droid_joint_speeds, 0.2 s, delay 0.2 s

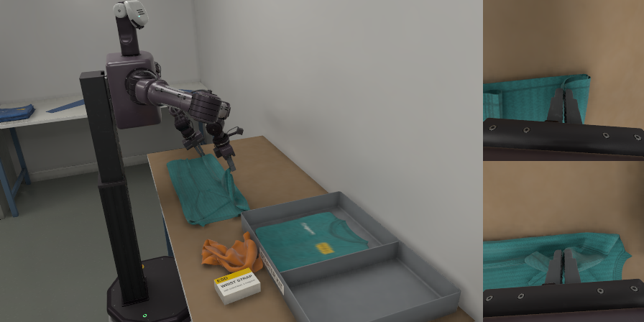R joints 82 58 -107 127 -64 -32 -28, 392 -196 949, 29 1 -96, 3 -100 0, 3. L joints 58 75 -116 120 -10 -42 14, 350 285 834, 42 1 -91, 91 2 42, 3. Torso joints 835. Base. Camera 14 -1662 1645, 25 88 -40, 95 -30 -5

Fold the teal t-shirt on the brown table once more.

[-0.22, 0.08, -0.14, 0.11, 0.20, -0.25, -0.09, 0.98, 0.00, 0.00, 0.00, 0.00, 0.00, 0.00, 0.00, 1.00, 0.000, 0.000, 0.000, 0.00]
